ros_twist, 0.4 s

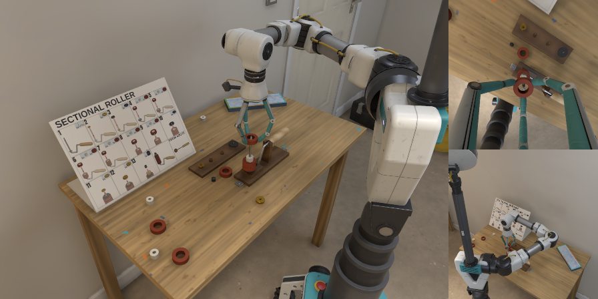R 411 -145 947, 0 0 -100, -43 -90 0, 40, tips 0 -26 198, 22 14 199, -23 13 199. Base. Camera 240 731 1555, 23 -77 -59, -96 -29 1

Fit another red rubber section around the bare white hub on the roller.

twist: {linear: {x: 0.000, y: -0.002, z: -0.120}, angular: {x: 0.00, y: 0.00, z: 0.00}}
gripper: {position: 0.025}
thumb: {thumb_x: 0.000, thumb_y: 0.000, thumb_z: 0.000}
index: {index_x: 0.000, index_y: 0.000, index_z: 0.000}
middle: {middle_x: 0.000, middle_y: 0.000, middle_z: 0.000}
cmd_vel: {linear: {x: 0.000, y: 0.000}, angular: {z: 0.000}}
